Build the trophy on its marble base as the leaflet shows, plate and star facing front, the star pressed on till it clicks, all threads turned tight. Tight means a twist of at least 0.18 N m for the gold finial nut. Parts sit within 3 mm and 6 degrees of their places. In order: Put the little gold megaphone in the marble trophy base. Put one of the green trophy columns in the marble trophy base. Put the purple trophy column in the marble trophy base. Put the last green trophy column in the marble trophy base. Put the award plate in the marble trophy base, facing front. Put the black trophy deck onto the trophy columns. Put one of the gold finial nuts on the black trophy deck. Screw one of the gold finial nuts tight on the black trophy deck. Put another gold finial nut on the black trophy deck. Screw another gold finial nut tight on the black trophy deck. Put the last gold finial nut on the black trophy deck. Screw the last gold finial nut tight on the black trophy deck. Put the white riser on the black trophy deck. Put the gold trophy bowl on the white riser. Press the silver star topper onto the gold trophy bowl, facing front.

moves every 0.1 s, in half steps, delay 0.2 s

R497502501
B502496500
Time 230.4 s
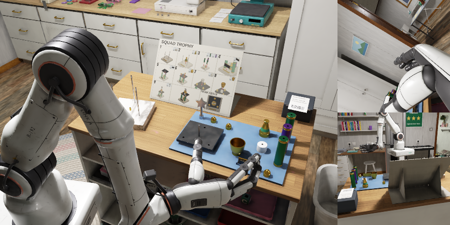C537 R531651401545489589589503455137t521485675i530648677m506649678r482650673l460647646e455561365

B508485500
B516472500
B522461500
R505504504 B526455501
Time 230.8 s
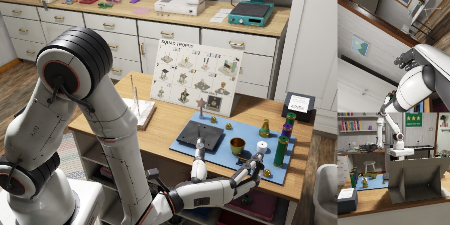C537 R537650403545489588589503455137t521484675i530648677m506649678r482650673l460647646e462561368

B526453501
B523459500
B519467500
B512479500
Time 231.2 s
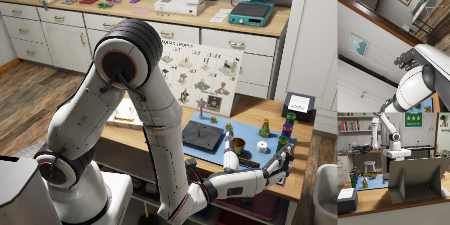C537 R560651411545489589589503455137t521484675i530648677m506649678r482650673l460647646e483561374

hold
hold
hold
hold
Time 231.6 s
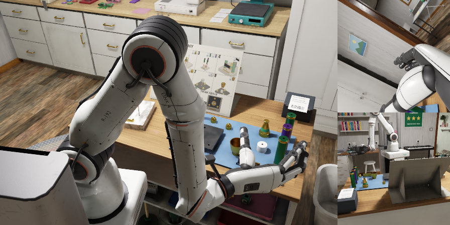C537 R565650412545489589589503455137t521484675i530648677m506649678r482650673l460647646e489561376

hold
hold
hold
hold
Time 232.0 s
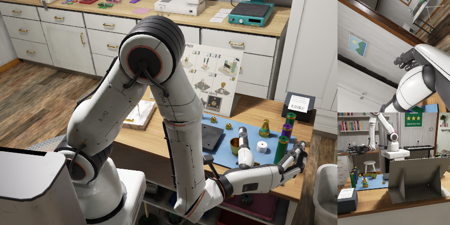C537 R565651412545489589589503455137t521484675i530648677m506649678r482650673l460647646e489561376

hold
Re485498504
R499502502e480500506
R499502502e482500505
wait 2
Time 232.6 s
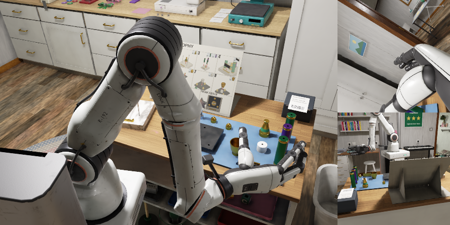C537 R565651412545489589589503455137t521484675i530648677m506649678r482650673l460647646e486562377

hold
R499502502
hold
R499502502e488500503
Re488500503
hold
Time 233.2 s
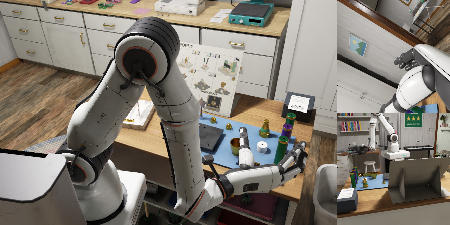C537 R565651412545489589589503455137t521484675i530648677m506649678r482650673l460647646e486562377

hold
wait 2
Ri498500500m500482499r500493501l500499500
Ri495500500m500444486r500461498l502479508
Ri493500499m502420452r502416467l507436502
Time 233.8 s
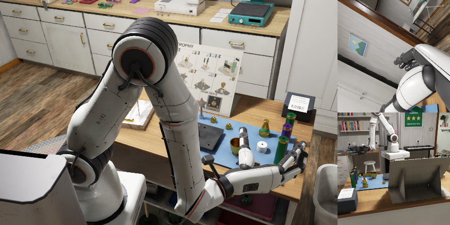C537 R565651412545489589589503455137t521484675i530648677m506649678r482650673l460647646e486562377

Ri494500499m503436432r503418431l510412468
R499502502m503470445r502452428l507434435
Rr501489460l503474440
Rm500499493r501500490l500500469
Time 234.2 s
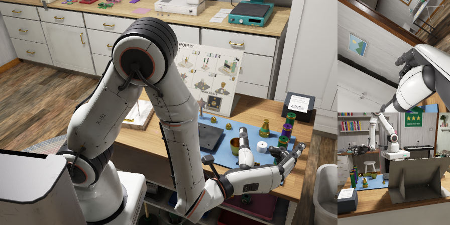C537 R565651412545489589589503455101t521484675i522648676m508564620r485558623l468565633e485562377

Rm500500498r501500497l501500494
Rl501500497
Rr500500497
Rr500500497
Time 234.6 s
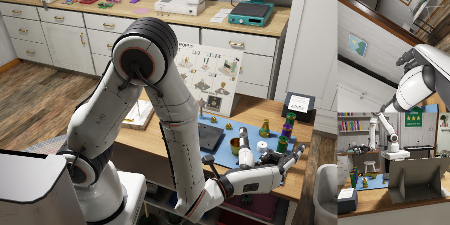C537 R565651412545489589589503455100t521484675i522648676m509562606r486556598l470554587e485562377

hold
Rr500501498
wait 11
R503504521496496500500t500502501i499491502
R508506539491494505500t500507501i500485502
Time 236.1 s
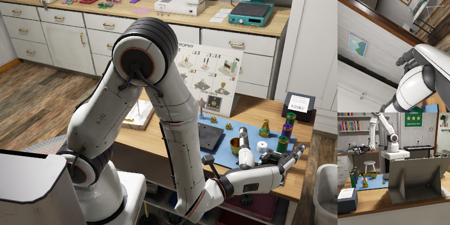C537 R565651412545489589589503455100t521484675i522648676m509562606r486557594l470555585e486562377

R512506553483490507500t500512502i500482502
R514504558472486511500t500514501i500487500
R514502558467484513500i500488500
R512502553465482512500i500488500
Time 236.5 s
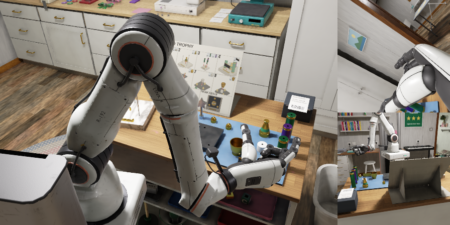C537 R568652421539499592592503461083t521492677i522631678m509562606r486557594l470555585e480558382

R513502551464482509500t500503498i500487500
R514502549464484509500t500508499i500488500
R512502548464484509500t500511500i500488500
R513500546463484507500t500512500i500488500
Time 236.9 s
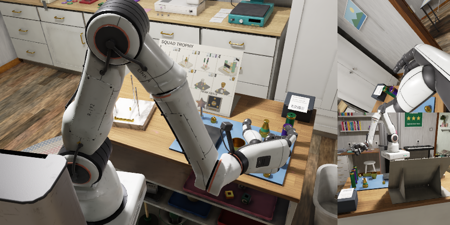C537 R570654432525524594596503474066t522502677i522616678m509562606r486557594l470555585e470553386

R514500545462484504500t500513500i500489500
R512500544464484505500t500511500i500495500
R511498545463482502500t500511500i500497500
R510500545464482501500t500511500
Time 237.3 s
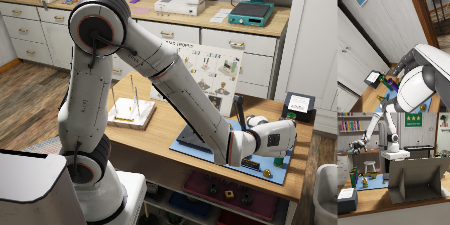C537 R573655442511548587599503486043t522517677i522602678m509562605r486557594l470555585e463551390

R510500545464482501500t500511500
R510500545465484499500t500501500i500495500r500500499l500500499
R510500543468484498500t500505499i500490498m500500497r500501497l500501497
R510502540469484496500t500503500i499500500m500500501r500501500l501500500
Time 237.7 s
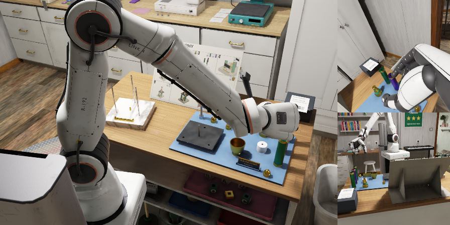C537 R575656451499569572600503499030t522530677i522601678m509562605r486557594l470555585e462551392

R509502537471486495500t500508499i500496499m500500499r500500499l501500500
R507502537473486496500t499501501i499505501m500500502r500500502l500500502
R506502534475486497500
R504502533478488496500r500500501
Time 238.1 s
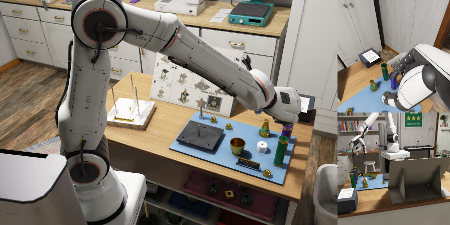C537 R577657458493584554599502510023t522535676i522596678m509562605r486557593l470555584e464552396

R502504532478488494500
R502504532477488493500
R504504533477488493500
R506504534477488493500
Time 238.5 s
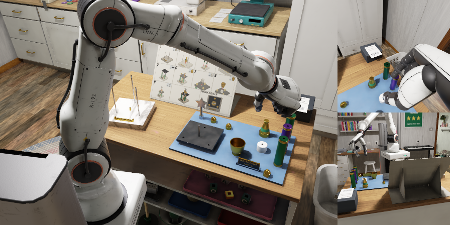C537 R578658465491592538598501520026t521533677i521599678m509562606r486557594l469556585e466553399

R505506536475486492500
R504506538473486491500
R503508539474484490500
R504510542473482487500
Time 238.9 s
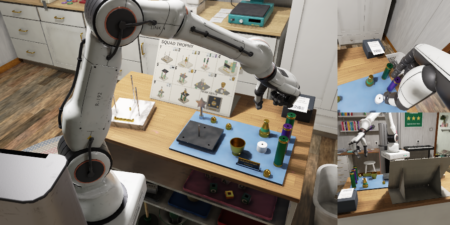C537 R580659471493598519596501529026t521533677i521599678m509562606r486557594l469556585e470555405

R504512546469482485500
R503514548469484485500
R504516546470482483500
R504520546471482482500
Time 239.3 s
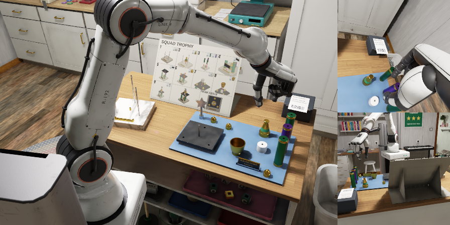C537 R582661480501600497591501541026t521533677i521599678m509562606r486557594l469556585e473558413

R502526546471482482500
R501530545471482482500
R502536543472482480500
R500542542473480478500
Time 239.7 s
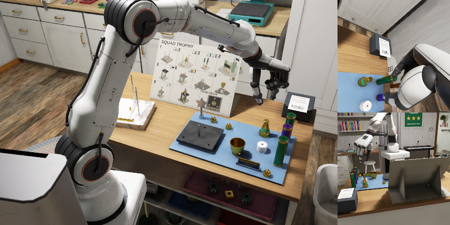C537 R584666488514596476585501553026t521533677i521599678m509562606r486557594l469556585e476563422

R498552537475480479500
R498558528476482480500
R498552517485488484500
R497542507494494490500
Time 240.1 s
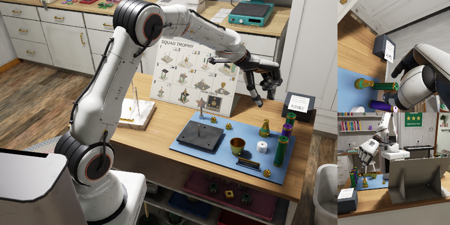C537 R585675496532586460577501564026t521533677i521599678m509562606r486557594l469556585e479570432

R498524499497498496500
R497510496
hold
hold
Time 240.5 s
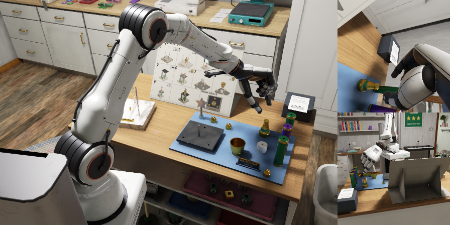C537 R586682498539581457574500567026t521533677i521599678m509562606r486557594l469556585e480573435

hold
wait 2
R497502496
hold
hold
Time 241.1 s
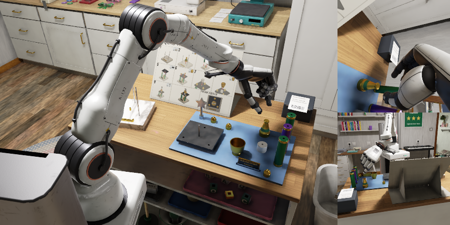C537 R586682498539581457574500567026t521533677i521599678m509562606r486557594l469556585e480572435

hold
R510514489
R521530484501502498500
R521540484500504500500
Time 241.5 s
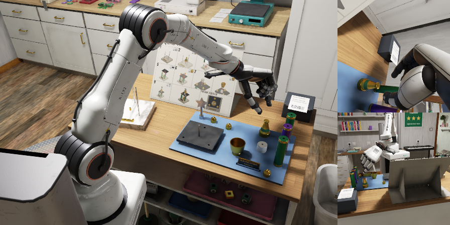C537 R586683497539581457574500567026t521533677i521599678m509562606r486557594l469556585e480573435

R511538490
R504522495
R499508497501500498500
hold
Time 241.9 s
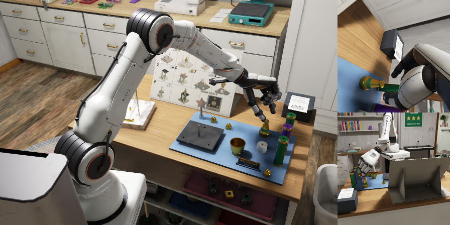C537 R590691494537582456576501566026t521533677i521599678m509562606r486557594l469556585e484577437

hold
hold
hold
R498520499t500508500i500494500
R498538499
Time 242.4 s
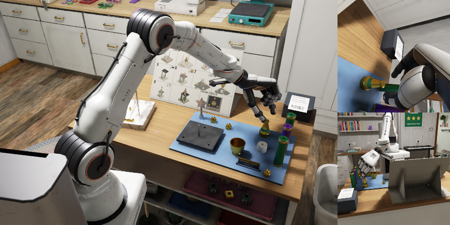C537 R590691494538582456576500565026t521533677i521599678m509562606r486557594l469556585e484577437

R498546499i500494500
R498538499t500506500i500494500
R496524498t500505500i500494500
Rt500505500i500494500
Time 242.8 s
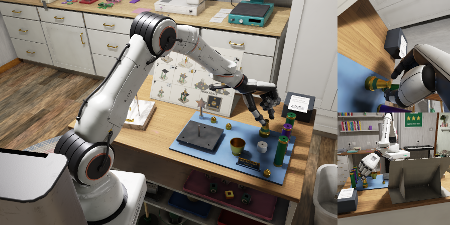C537 R590698494538581456576500565016t521541677i522593678m509562606r486557594l469556585e486580439

Rt500506500i500494500
Rt501506500i501494500
Rt500506500i501493500
Rt501504499i501496499
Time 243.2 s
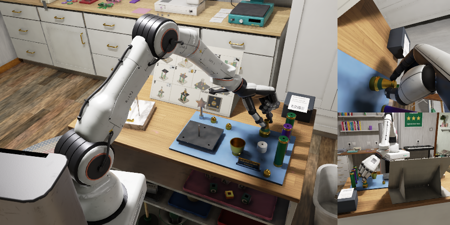C537 R590700494538581456576500565006t521547677i522586679m509562606r486557594l469556585e487581439

Rt501510496i501490496m500500497r500500497l501500497
Rt502517494i502485494m500499495r500500496l501501496
Rt502519494i503483494r500500496
Rt502519494m500500495r500500496l501501496
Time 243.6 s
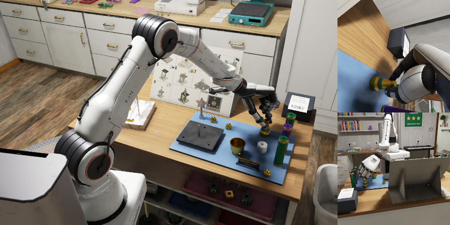C537 R590700494538581456576500565004t521548677i522584678m509562604r486557593l470556583e487581439

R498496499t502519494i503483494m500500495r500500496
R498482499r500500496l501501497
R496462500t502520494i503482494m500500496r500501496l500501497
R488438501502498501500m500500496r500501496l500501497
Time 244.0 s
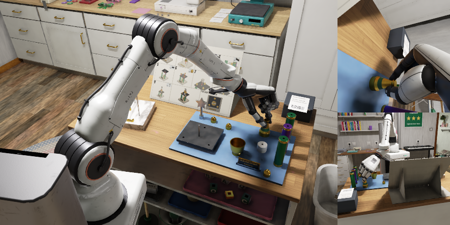C537 R590699494538581456576500566003t521549677i523583678m509562598r486557588l470557579e486580439

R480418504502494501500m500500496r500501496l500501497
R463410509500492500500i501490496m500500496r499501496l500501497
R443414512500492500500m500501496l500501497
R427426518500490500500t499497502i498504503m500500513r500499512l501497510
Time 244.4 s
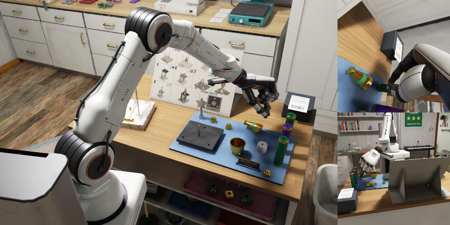C537 R587684495540582458573499568000t522558674i525574676m509562593r486558583l470558575e479571433

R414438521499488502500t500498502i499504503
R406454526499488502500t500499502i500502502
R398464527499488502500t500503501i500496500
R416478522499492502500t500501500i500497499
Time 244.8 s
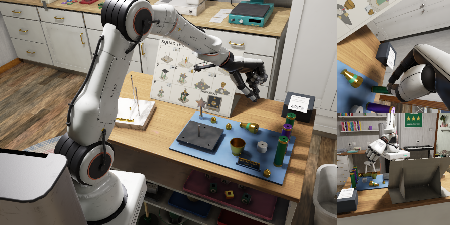C537 R571669500544582462567498574000t521556676i523578678m509561604r486557593l470556583e467561426

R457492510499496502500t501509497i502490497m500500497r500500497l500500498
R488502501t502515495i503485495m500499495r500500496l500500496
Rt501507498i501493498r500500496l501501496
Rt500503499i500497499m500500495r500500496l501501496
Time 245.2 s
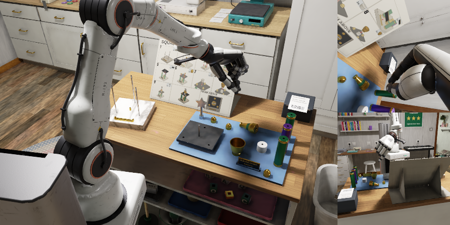C537 R558664504546582465563498578000t521558676i524575678m509562604r486557593l470556583e462558424

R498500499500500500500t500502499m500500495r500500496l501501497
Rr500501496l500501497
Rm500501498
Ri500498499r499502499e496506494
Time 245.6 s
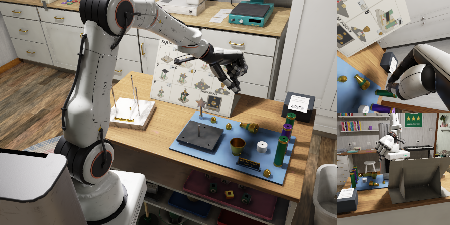C537 R558664504546582465563498578000t521557676i524575678m509561597r486557587l470557578e462558423

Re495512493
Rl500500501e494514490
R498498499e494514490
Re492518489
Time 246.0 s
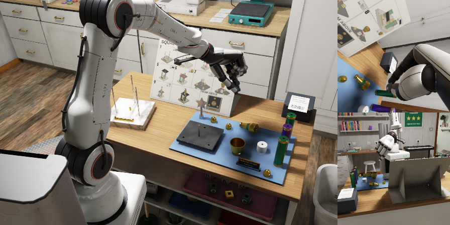C537 R558664504545582465563498578000t521557676i523575678m509562596r486559586l470558577e461560422

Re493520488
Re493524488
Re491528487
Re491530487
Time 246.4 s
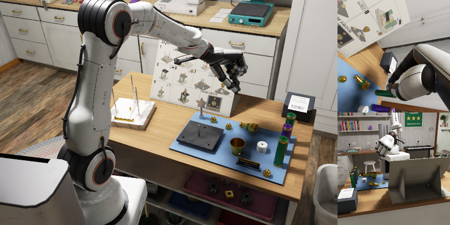C537 R558664504546582465563498578000t521557676i523575678m509562596r486559586l469558578e459565420

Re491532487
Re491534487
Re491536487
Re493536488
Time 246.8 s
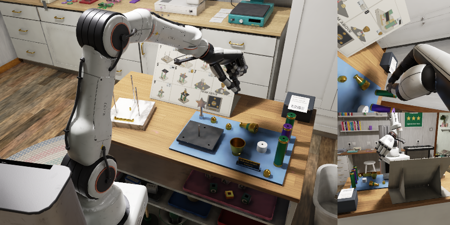C537 R558664504546582465563498578000t521557676i523575678m509562596r486559586l469558578e458572418

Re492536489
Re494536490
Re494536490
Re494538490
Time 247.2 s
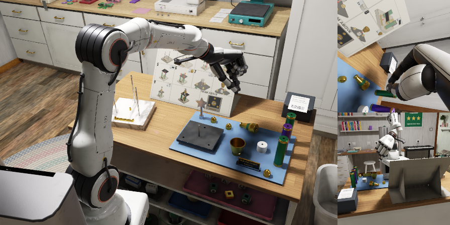C537 R558664504545582465563498578000t521557676i523575678m509562596r486559586l469558578e456580415

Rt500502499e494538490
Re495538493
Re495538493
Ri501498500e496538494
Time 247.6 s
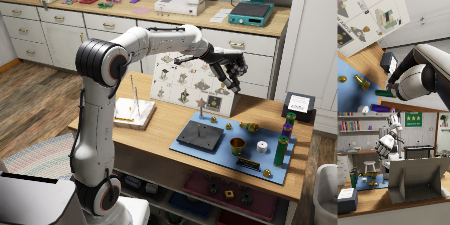C537 R558664504546582465563498578000t521557676i523575678m509562596r486559586l469558578e455588414

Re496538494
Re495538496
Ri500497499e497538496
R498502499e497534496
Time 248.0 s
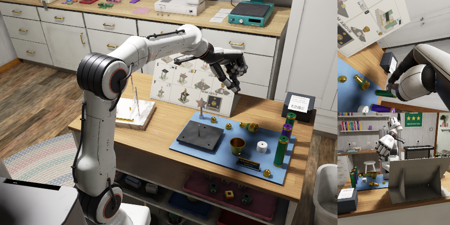C537 R558664504545582465563498578000t521557676i524575678m509562596r486559586l469558578e454597412

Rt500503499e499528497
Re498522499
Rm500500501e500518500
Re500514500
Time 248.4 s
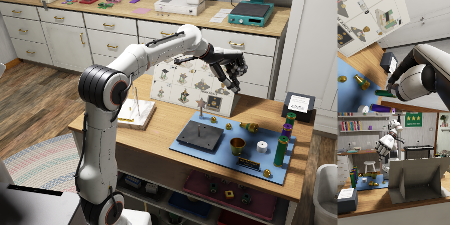C537 R558664504545582465563498578000t521557676i524575678m509562596r486559586l469558578e454603412

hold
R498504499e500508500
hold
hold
